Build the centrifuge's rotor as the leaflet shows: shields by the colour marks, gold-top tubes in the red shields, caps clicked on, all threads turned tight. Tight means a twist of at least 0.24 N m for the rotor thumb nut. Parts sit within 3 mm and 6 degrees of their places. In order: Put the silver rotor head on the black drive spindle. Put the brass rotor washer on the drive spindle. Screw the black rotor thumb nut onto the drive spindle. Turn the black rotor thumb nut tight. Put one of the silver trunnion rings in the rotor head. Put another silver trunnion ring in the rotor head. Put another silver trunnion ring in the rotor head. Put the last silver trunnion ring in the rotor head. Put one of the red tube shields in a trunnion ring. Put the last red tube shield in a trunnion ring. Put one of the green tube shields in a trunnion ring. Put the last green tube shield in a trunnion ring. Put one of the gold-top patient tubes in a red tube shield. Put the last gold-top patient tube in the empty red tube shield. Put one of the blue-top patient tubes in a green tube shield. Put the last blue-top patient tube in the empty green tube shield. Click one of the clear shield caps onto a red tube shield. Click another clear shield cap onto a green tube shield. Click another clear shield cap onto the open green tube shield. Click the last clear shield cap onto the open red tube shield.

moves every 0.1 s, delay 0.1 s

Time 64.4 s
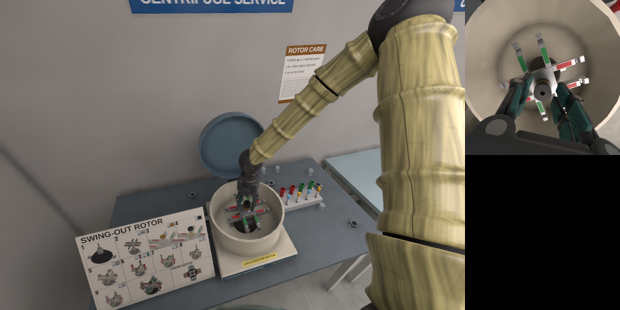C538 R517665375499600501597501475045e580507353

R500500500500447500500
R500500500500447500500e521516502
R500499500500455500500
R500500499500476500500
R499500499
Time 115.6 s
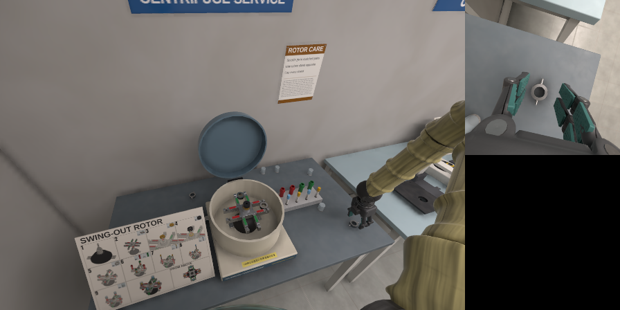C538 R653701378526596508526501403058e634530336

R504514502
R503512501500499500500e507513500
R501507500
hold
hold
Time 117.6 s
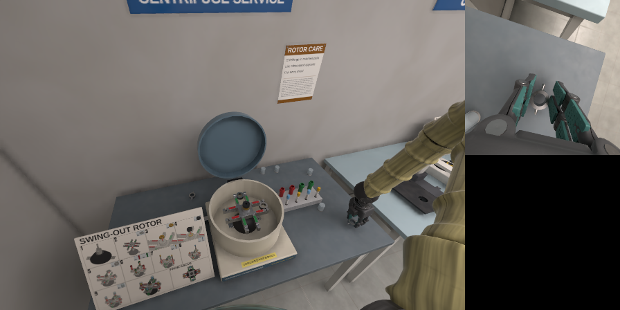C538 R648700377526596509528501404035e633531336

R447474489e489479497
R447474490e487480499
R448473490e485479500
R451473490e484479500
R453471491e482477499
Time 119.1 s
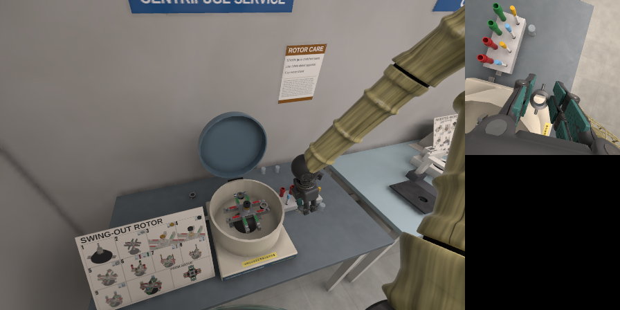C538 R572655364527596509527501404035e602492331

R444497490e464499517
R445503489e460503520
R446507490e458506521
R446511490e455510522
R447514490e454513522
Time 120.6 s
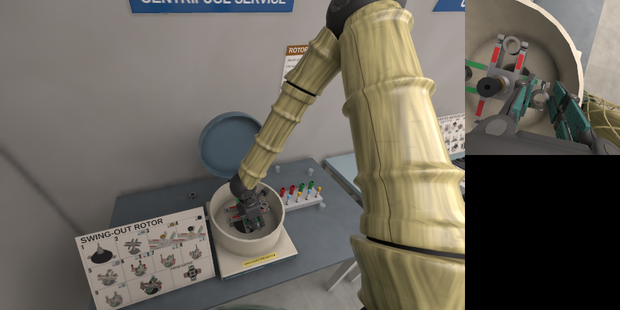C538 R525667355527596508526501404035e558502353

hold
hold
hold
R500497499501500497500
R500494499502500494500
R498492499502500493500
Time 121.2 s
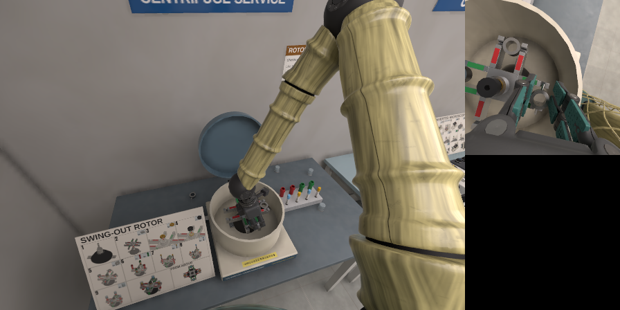C538 R525666355529595509526501404035e556501352

R498494499501500494500
R501500500501500496500
R504506502e497506505
hold
R500502501
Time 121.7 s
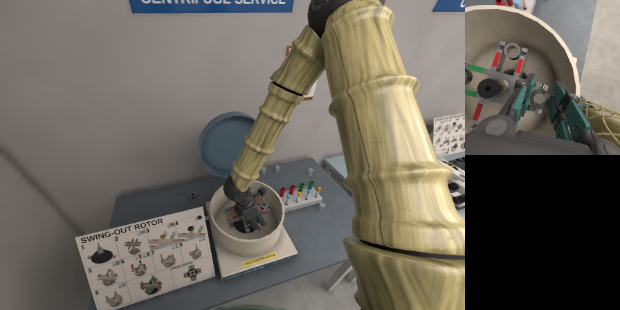C538 R526666356537592511526501404035e549501352

hold
hold
hold
hold
hold
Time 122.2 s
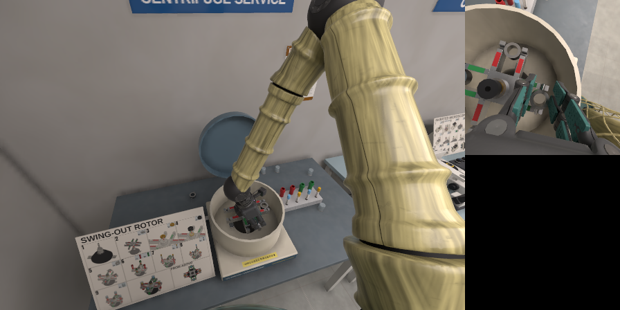C538 R526666356537592511526501404035e549501353

hold
R500500499500498500500
R500502499500497500500
R499504500500498500500
R499506500500498500500
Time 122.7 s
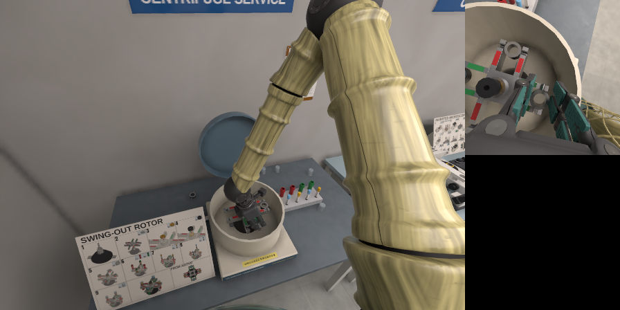C538 R526667356536592512529501404035e549501353

R499507500
R500507499
R500505499
hold
hold
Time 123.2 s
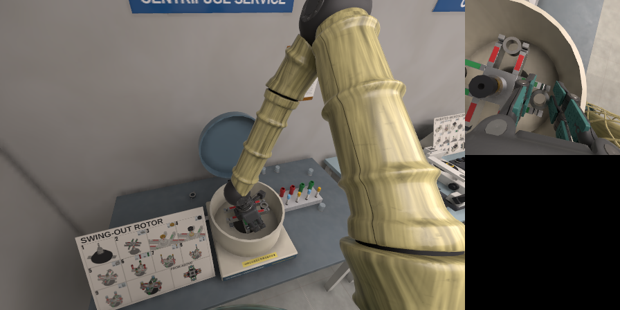C538 R526670356536593512530501405035e547504355

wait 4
R500502499
R500504499
R500505499
R500505499500500500517
hold
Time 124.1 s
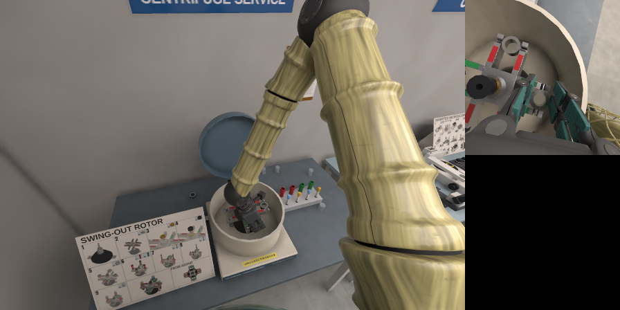C538 R526671356536593512530501405035e546505355

R500503500
hold
R498497500500499500500
R493484500500497500500e503488492
R485471501500494499500e503477484
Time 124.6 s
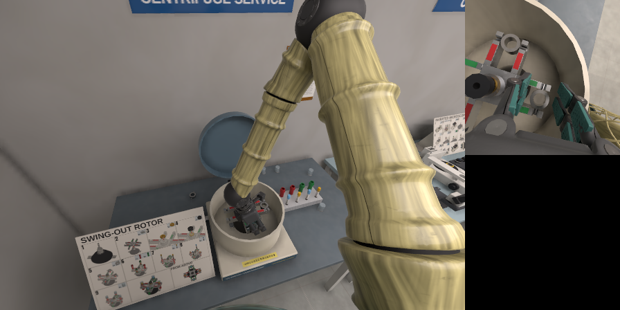C538 R525672355536593512531501405052e545506356

R474465507500491498497e496475481
R465466514501488498500e488478481
R459471521501486498500e484484485
R458479525501485497500e481492491
R457485529502485497500e479499496
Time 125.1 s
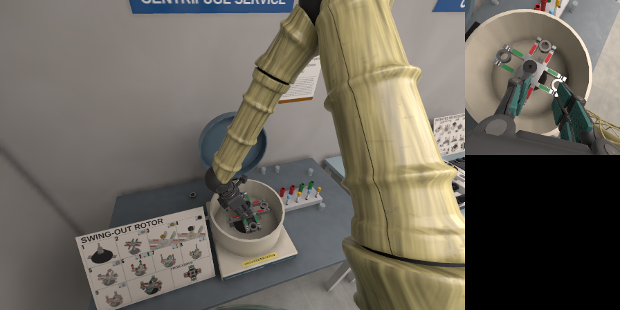C538 R509655363535591521550501413049e542494347

R456489531502486498500e478504500
R456495532502486498500e476507502
R456500532502485498500e474511504
R456505532503485498500e473515506
R457509532503486499500e473518507
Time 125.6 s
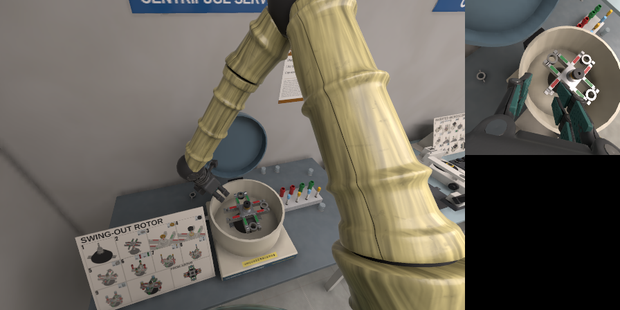C538 R485651380532589533572500430049e529497347

R459514532503486499500e472521508
R460518531503485499500e472524509
R461523530503485499500e472527510
R462527530503485499500e472530510
R465531529504485500500e473533510
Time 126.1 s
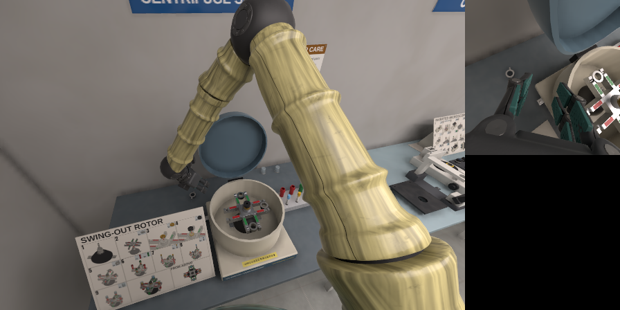C538 R463661397525586544588499452049e514509352

R469535528504485500500e476534510
R474538527504485500500e478537510
R477541527503485500500e480539510
R482544526503485500500e485540511
R488545525503486501500e490541512
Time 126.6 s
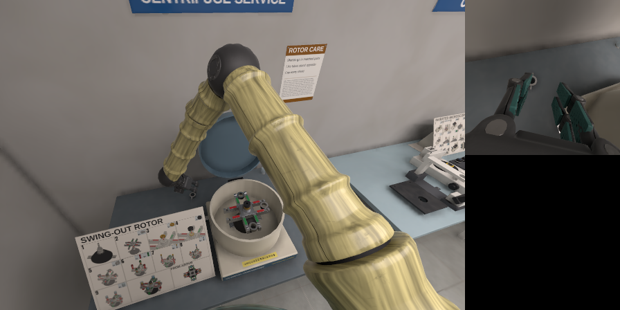C538 R447680412513583554597500477049e502529357

R494539521502490501500e495536511
R499531516
R501522511
R502516507
R501508503500499500500
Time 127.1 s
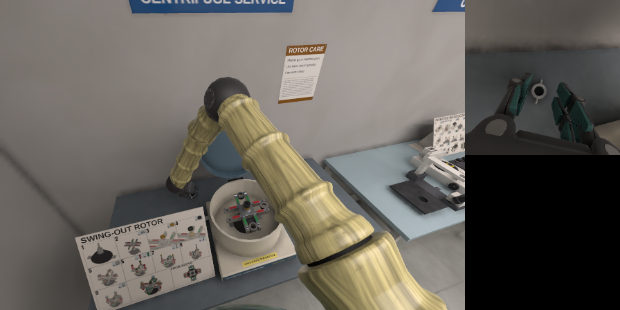C538 R445698422506582556599500488049e498547362

R501503501
hold
hold
hold
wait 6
R500507504
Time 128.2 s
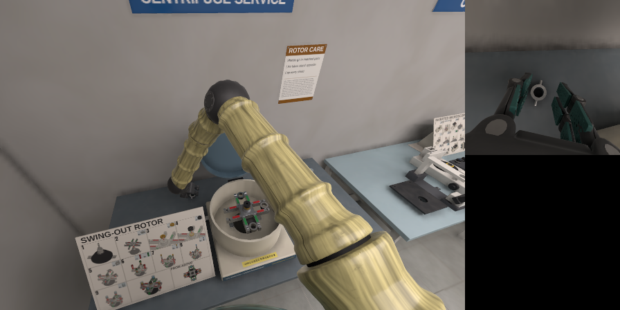C538 R445699422506582556599500489049e498548363

R500513508
R500515509e502517505
R500512507
R501507504
hold
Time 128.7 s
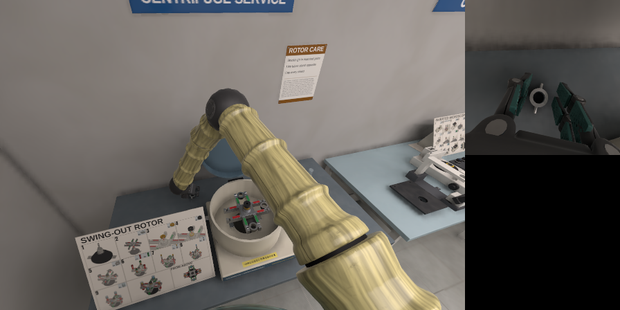C538 R445705425506583556599500489049e498555364

hold
R500500499500500500473
hold
hold
hold
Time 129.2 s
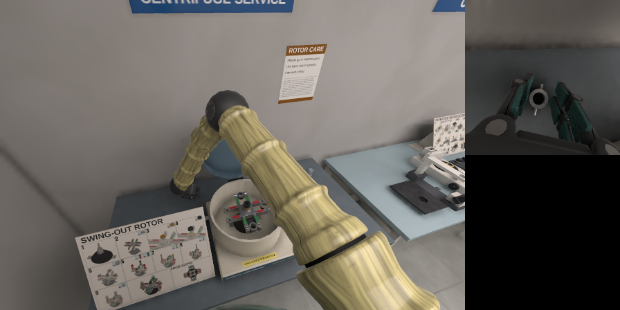C538 R445705426506582556599500489035e498555364

hold
hold
R500486492
R501472484
R504461477500499500500e507459492
R508458472500498500500e511455491
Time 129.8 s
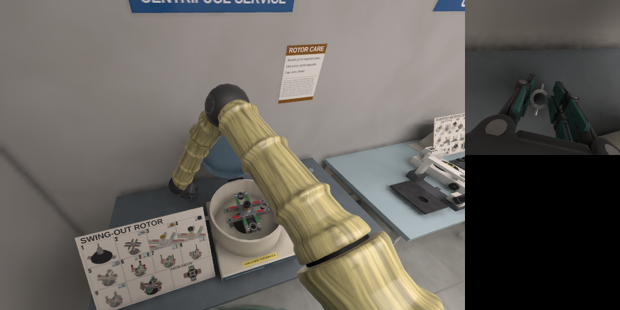C538 R445700422506582557599501490035e498549362

R512456472500496500500e515453490
R515457474499494500500e519453489
R517457475499493500500e522452487
R520457475500493500500e525454487
R523459476500492500500e529456487
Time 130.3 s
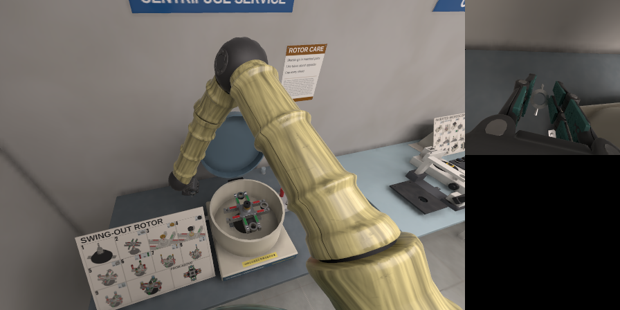C538 R452677408500582557600501498035e507524357

R526461477500492499500e532458486
R531465476499492499500
R534468476499493500500
R537474474500493500500
R540482472500492500500
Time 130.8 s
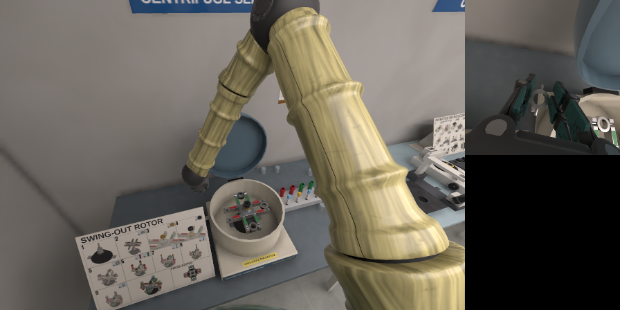C538 R467657395492582556599501513035e526502350

R541492471500492500500e550491500
R541501469500493500500e549501506
R538512469500495499500e542511511
R534519470500497499500e534519515
R525522475500498500500e522522516
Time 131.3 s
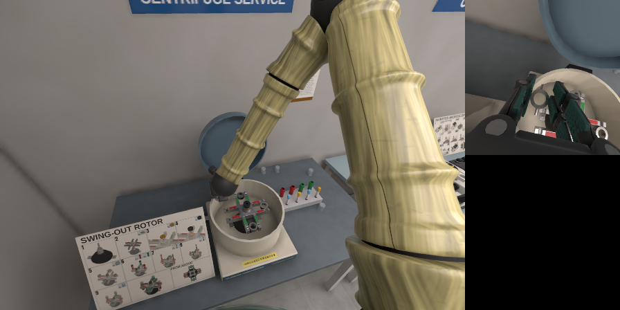C538 R488654379485582555597501525035e551499351

R516520482e512521515
R508516491e504517511
R502511497e500511507
R499508500e498509506
R499507499e498508505
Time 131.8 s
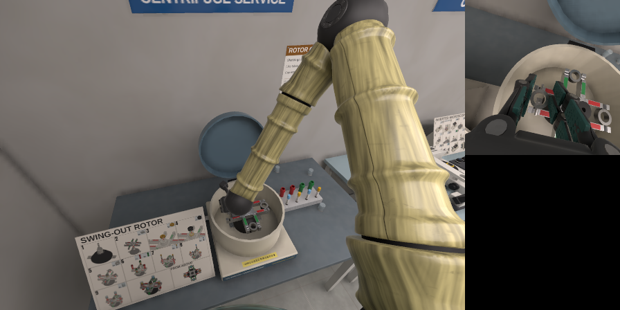C538 R497664371484582555596501527035e557509358

R500505499e499505503
Re500502501
hold
hold
hold
hold
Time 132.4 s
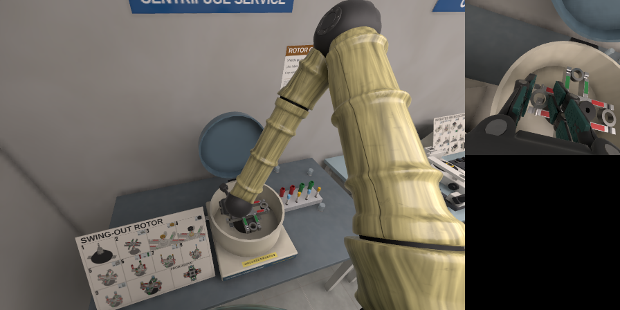C538 R497666371484582555596501527035e557511359

hold
R499503500
R498506500
R499508500
R500508500
R500505499
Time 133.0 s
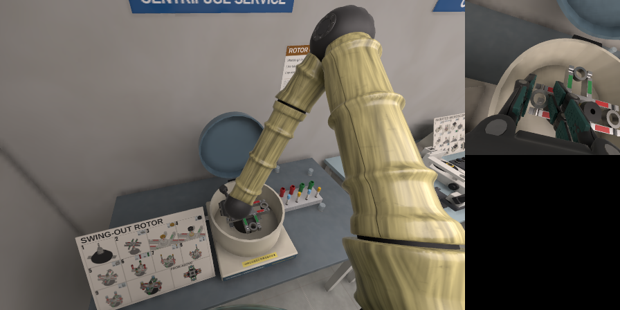C538 R496668371484582555596501527035e556514361

hold
hold
hold
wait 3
R500501500
R500503501
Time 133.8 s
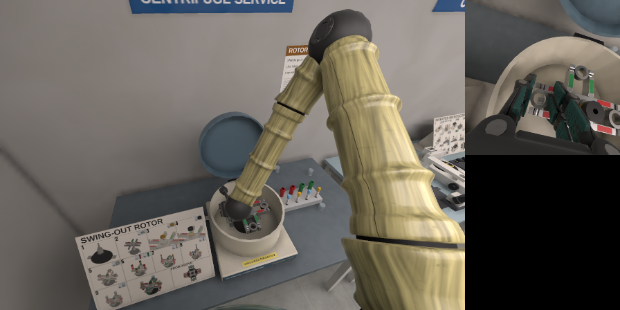C538 R496670370484582555596501527035e556515362

R500504501
R500504500500500500517
hold
hold
R500500499
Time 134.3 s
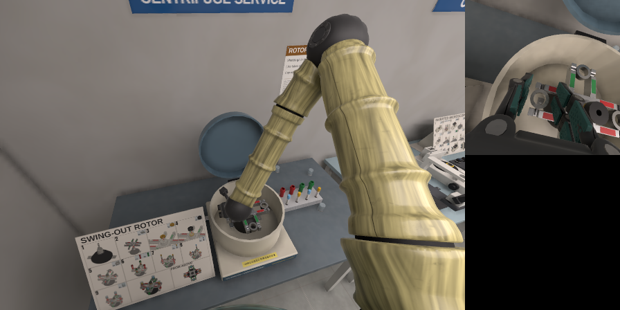C538 R496671371484582555596501527047e556517363

R500498499500500500490
R502486497
R506472496499499500500
R513464504497498499500
R521462516494498498500
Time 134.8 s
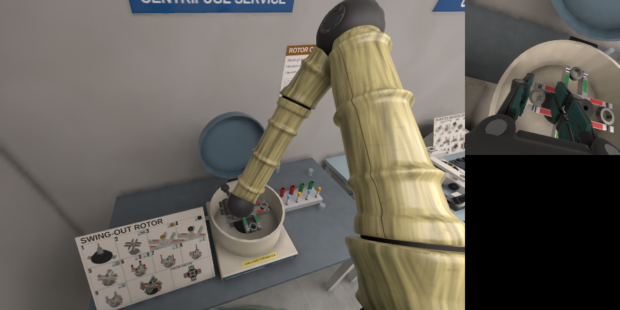C538 R499664370483583553596501528042e558511359

R529468525492499497500
R534475527491498497500
R538482527491498497500
R542487527492499497500
R543492527492499496500
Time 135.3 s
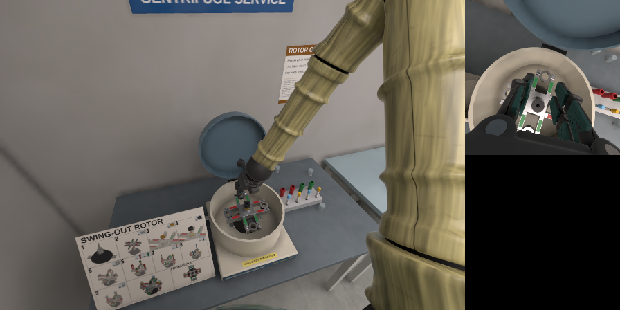C538 R516649383485590540595501531042e566488340

R544497527492498496500
R544501526492498496500
R545506526491498496500
R544510525491499496500
R542513525492499496500
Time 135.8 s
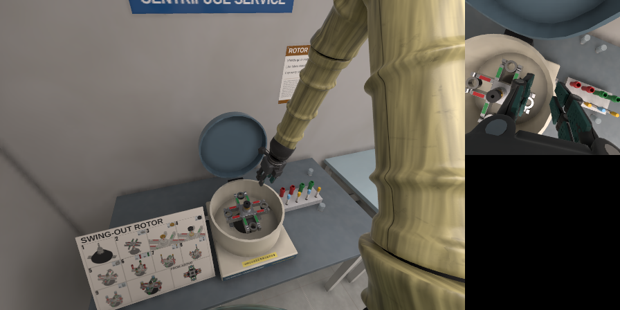C538 R538649396489596526594501534042e555483336

R541517525492498496500
R540521526492498496500
R537526526492498496500e473537530
R533531525492498496500e470544532
R526536522493499496500e478547532
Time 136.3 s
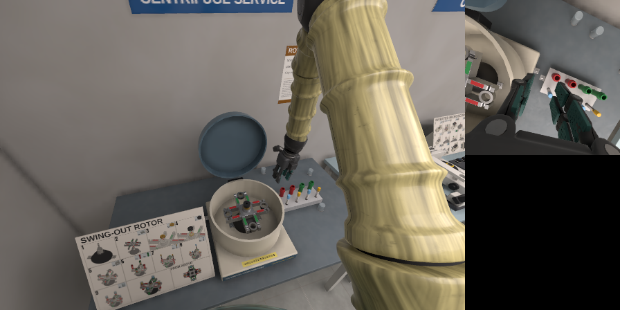C538 R562661411495599509593502538042e542497349

R520539518493499496500e486548530
R513535512496499497500
R506529506
R501521501
R499514499
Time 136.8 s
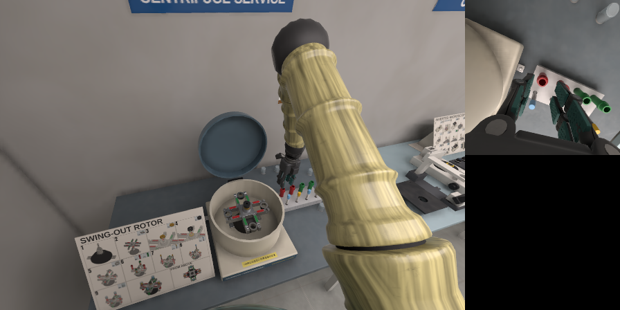C538 R570679418499600500592501539042e536519362

R499507499
R499502499500500500500
hold
R500499500
hold
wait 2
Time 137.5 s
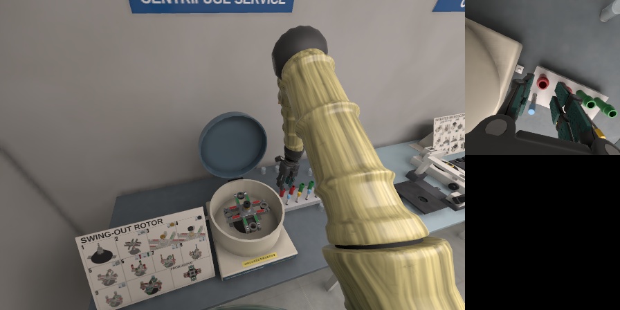C538 R570682418499600500592501539042e537522364

R500508500
R501516501
R501518501
R501514500
R500507499
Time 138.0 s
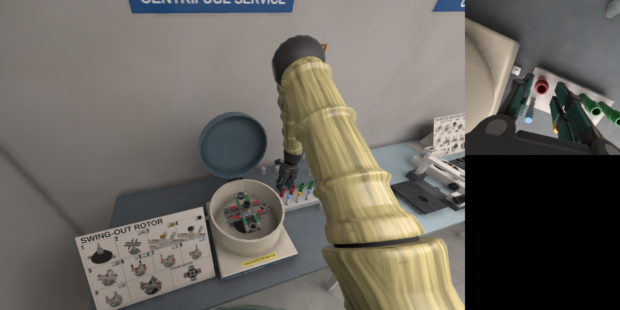C538 R570688418499600500592501539042e538526366

hold
hold
R499500500500500500460
R500500500500500500460
R500500500500500500460
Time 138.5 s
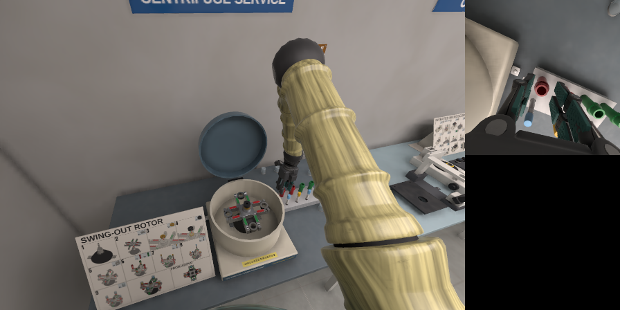C538 R570689418499600500592501539032e539527367

hold
hold
hold
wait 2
R500486499
R499473499e496480490
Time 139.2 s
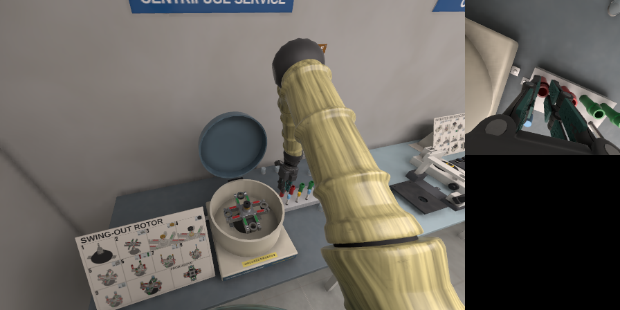C538 R570689418499600500592501539018e539527367

R499466500e494476488
R499465498e491476487
R498461493e490471483
R496459487e490467478
R493456481499497500500e490463474
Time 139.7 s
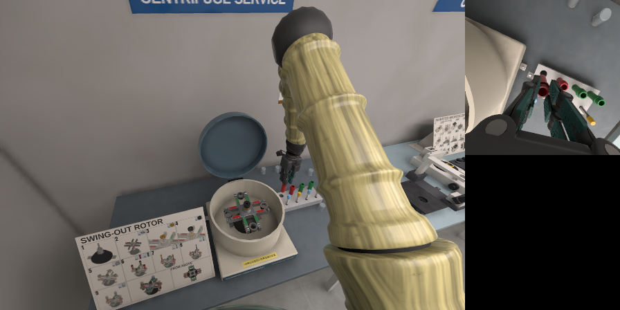C538 R570672417499600501592501539018e536514360

R489456476499495499500e480464472
R485457474500493499500e472467470
R481460474499492500500e474469468
R476463473499492500500
R472469471499492500500
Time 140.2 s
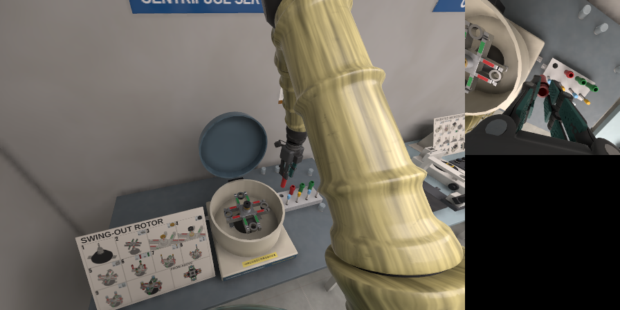C538 R562647403499600500587500549018e526494344

R467480469499492500500
R463492468499492500500
R463505468499492500500
R466515469500493501500e494494491
R475519476500495501500e501499499
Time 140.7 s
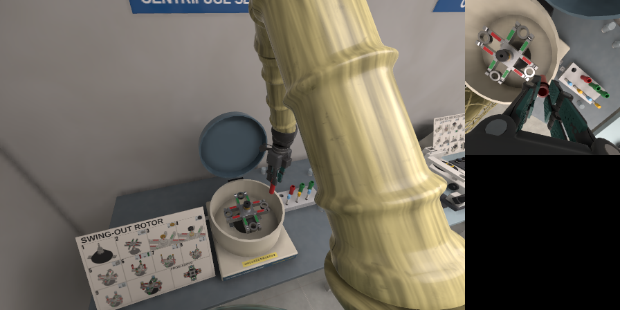C538 R546641388500600500580500560018e514484329

R484518484500497500500e503503505
R492514492499498500500e504505507
R497510498e505505507
R500509499e504505507
R501507500e503504506
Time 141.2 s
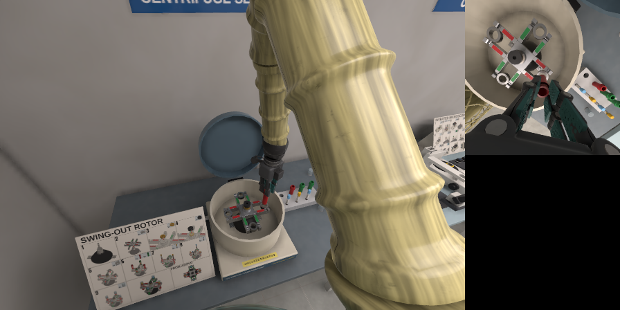C538 R538649381500600499576501565018e515485330

R500504500e502502504
Re501500501
hold
hold
hold
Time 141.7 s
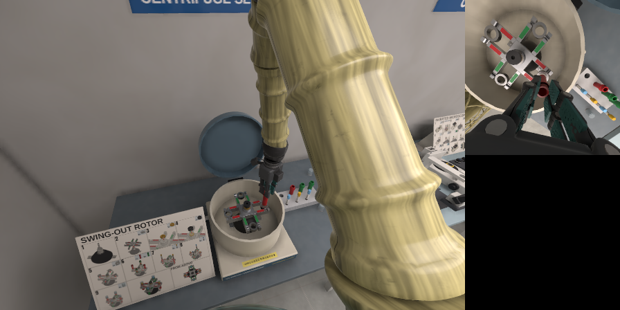C538 R538651381500600500576501565018e516486332

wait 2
R500503500
R500507500
R500511500
R500512500
R500507500
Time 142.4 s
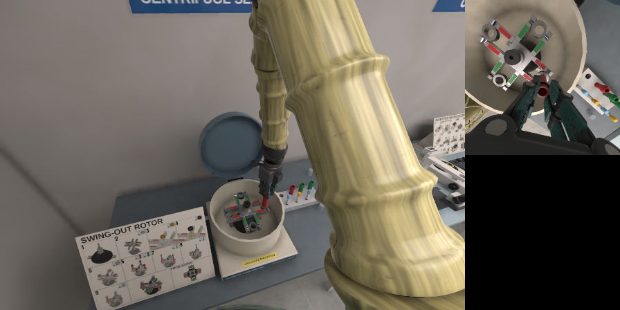C538 R538654381500600499576501565018e517488334

hold
hold
hold
R499512499
R499523499
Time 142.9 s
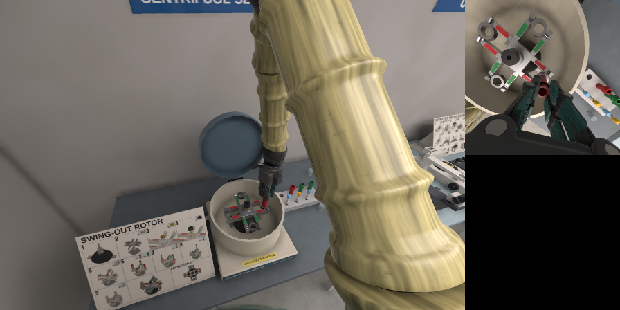C538 R538656381500600500576501565018e518489336

R500525499
R500521499
R500516498
R500511499
R500506500
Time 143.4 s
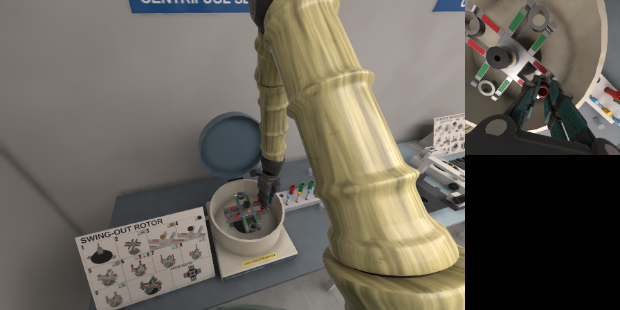C538 R538667380500600499576501565018e521496344

R500502500
hold
hold
hold
hold
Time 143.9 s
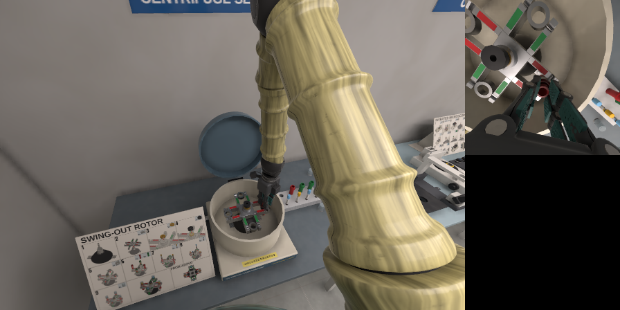C538 R538669380500600500576501565018e522498345

hold
R499500500
R499501500500500500520
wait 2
R500500500
R501497500500501500504
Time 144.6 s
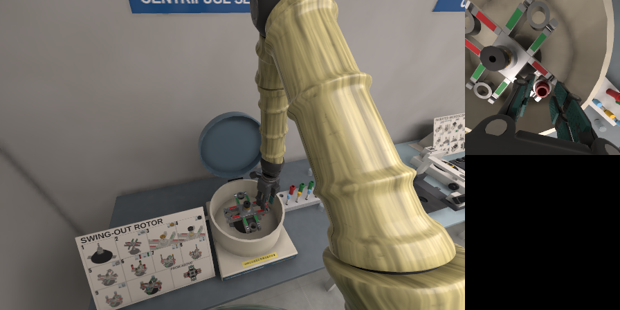C538 R538670380500600499576501565038e522498346

R504484502
R510471506500502500500
R522468514500504500500
R534474523500506500500
R540486532500507500500
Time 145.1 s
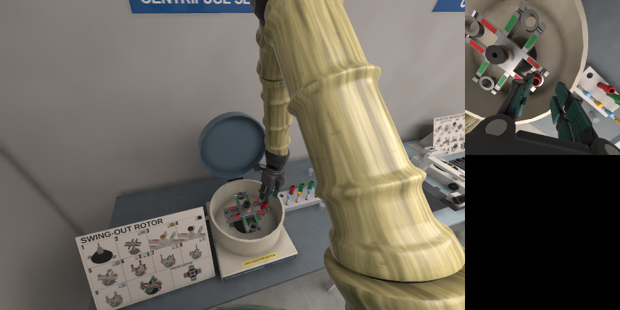C538 R543660384499600500579501562042e521492341

R541498537500507500500e516512516
R536511538500507500500e518522524
R533521537500507500500e518530529
R532528536500507499500e517535531
R532530535501507499500e519537530
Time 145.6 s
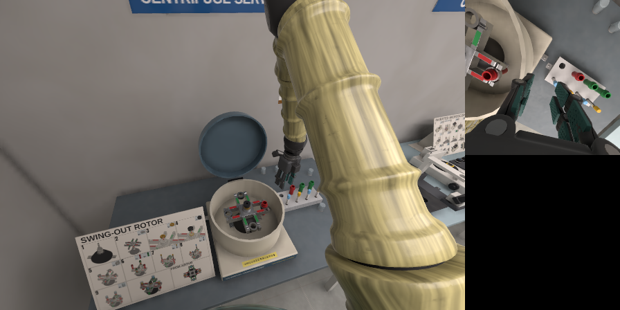C538 R563660403499600499586502551042e529501350

R534531533501506500500
R534529530501504500500
R529524524
R522520518
R511516509
